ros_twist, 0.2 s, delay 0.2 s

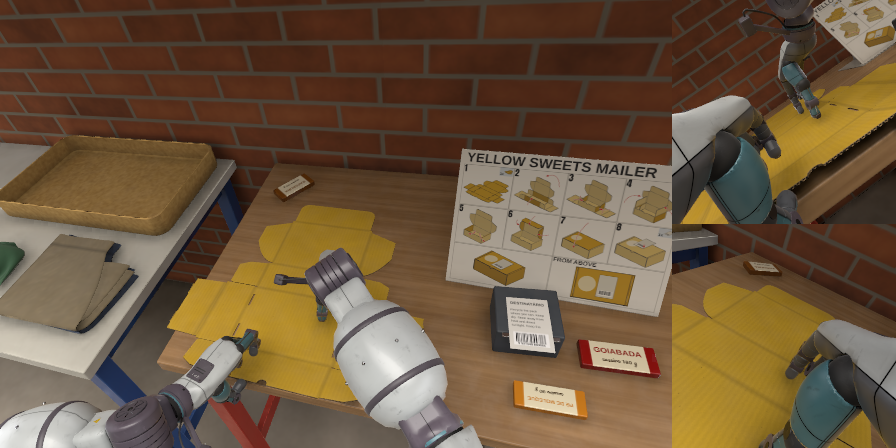R 789 -69 23, -2 21 -98, 99 11 0, 57, tips 22 4 154, 21 108 155, 9 54 88. L 583 37 23, 47 -8 -88, -87 15 -48, 28, tips 24 -24 134, 25 -91 135, 9 -55 93. Base. Camera 239 -357 835, 66 28 -69, 28 -95 -12

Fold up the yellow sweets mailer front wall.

right_twist: {linear: {x: 0.000, y: 0.000, z: 0.000}, angular: {x: 0.00, y: 0.00, z: 0.00}}
right_gripper: {position: 0.059}
right_thumb: {thumb_x: 0.000, thumb_y: 0.000, thumb_z: 0.000}
right_index: {index_x: 0.000, index_y: 0.000, index_z: 0.000}
right_middle: {middle_x: 0.000, middle_y: 0.000, middle_z: 0.005}
left_twist: {linear: {x: 0.085, y: 0.001, z: 0.069}, angular: {x: 0.07, y: 0.45, z: -0.02}}
left_gripper: {position: 0.025}
left_thumb: {thumb_x: 0.000, thumb_y: 0.000, thumb_z: 0.000}
left_index: {index_x: 0.000, index_y: 0.000, index_z: 0.000}
left_middle: {middle_x: 0.000, middle_y: 0.000, middle_z: 0.000}
cmd_vel: {linear: {x: 0.000, y: 0.000}, angular: {z: 0.00}}
